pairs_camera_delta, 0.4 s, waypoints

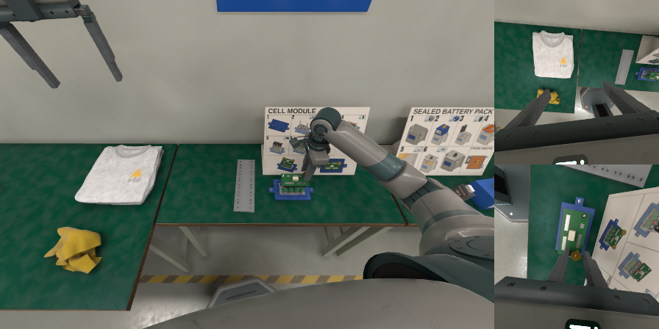R 235 36 767, 2 61 79, -5 -79 61, 34. L -379 -204 450, 0 61 79, 98 -17 13, 128. Base. Camera 1534, 0 -61 -79

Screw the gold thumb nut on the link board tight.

R: position x=+2 y=+2 z=+0 rotation rx=-1.2 ry=-35.2 rz=-44.8 | L: position x=+0 y=+0 z=+0 rotation rx=+0.1 ry=+0.0 rz=+0.0 | base forward=+0 left=+0 turn_left=+0.0
